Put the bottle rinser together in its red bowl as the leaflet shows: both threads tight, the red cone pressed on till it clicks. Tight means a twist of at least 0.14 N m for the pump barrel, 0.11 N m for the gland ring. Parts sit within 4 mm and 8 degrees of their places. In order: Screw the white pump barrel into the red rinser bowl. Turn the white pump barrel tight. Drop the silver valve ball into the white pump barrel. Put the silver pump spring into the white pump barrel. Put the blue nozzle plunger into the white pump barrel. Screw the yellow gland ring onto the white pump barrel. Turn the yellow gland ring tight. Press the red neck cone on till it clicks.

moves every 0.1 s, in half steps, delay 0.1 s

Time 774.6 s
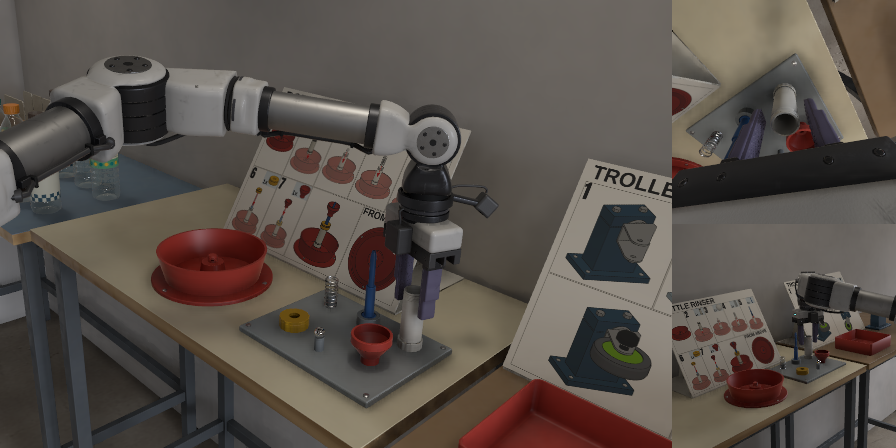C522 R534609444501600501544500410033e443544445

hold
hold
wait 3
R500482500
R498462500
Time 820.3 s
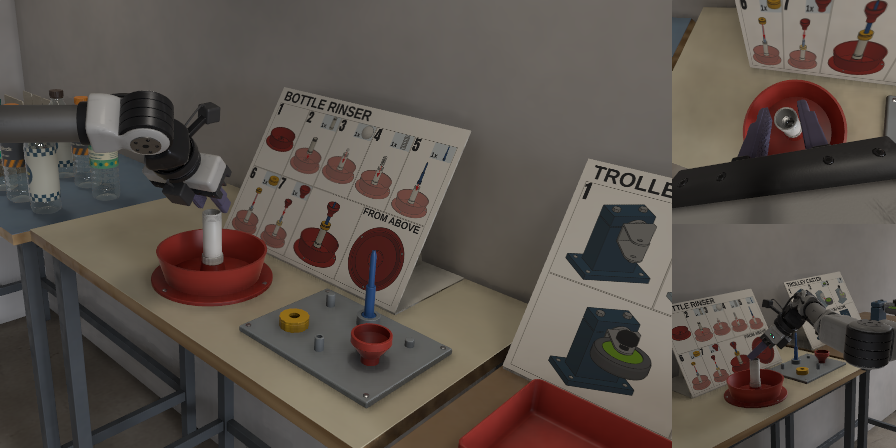C522 R459594495525569568594501465032e357556434

R499470480
R514468457500504500500
R535480438500510500504
R554496423500516500500
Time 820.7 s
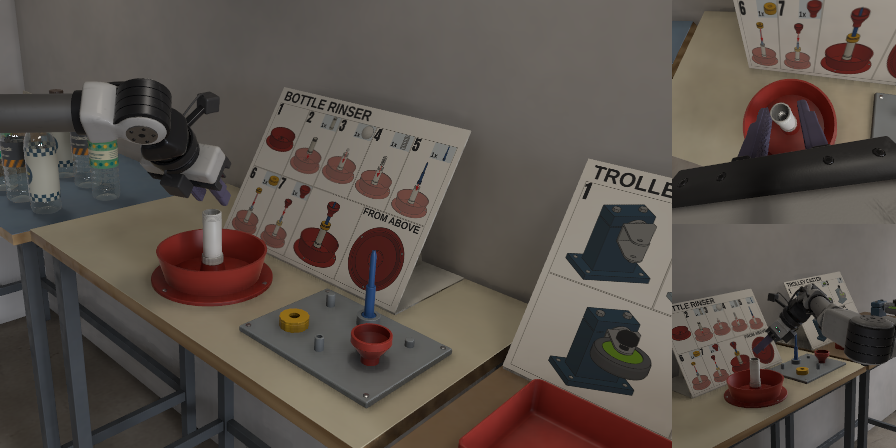C522 R462589487527569567592501462032e357554434

R566508420500520500500e527498521
R572520422500522498500e537502524
R576526424500524500500
R576530428500524500500
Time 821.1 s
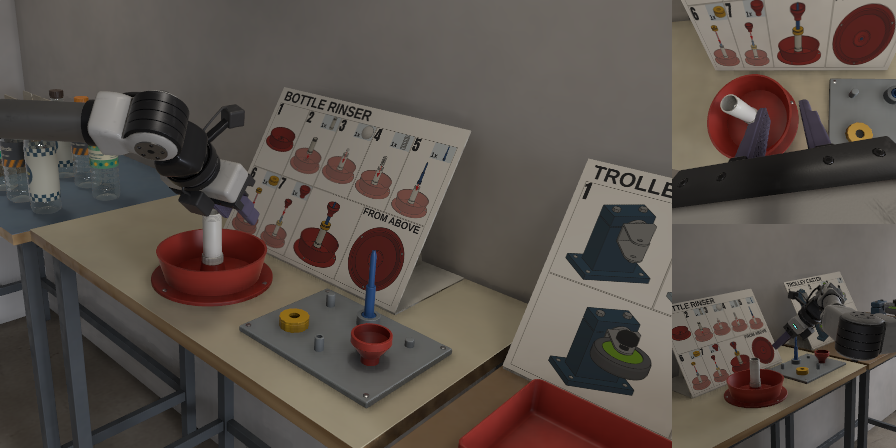C522 R478593470538569562585501447036e364554439

R578532432500524500500
R578536433500524500500
R581538435500524500500
R583540441500524500500
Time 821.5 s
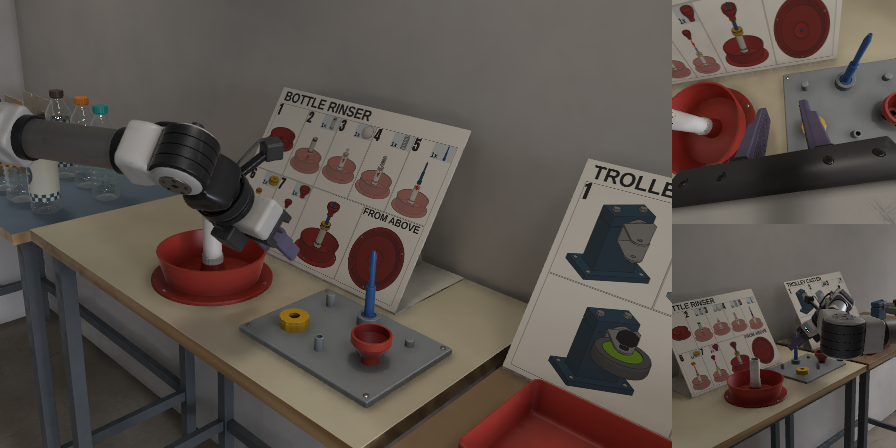C522 R492599458547569555576501435036e377558445

R583540449500524498500
R580538461500520498500e569520520
R571534474500514500500
R554526491500508500500
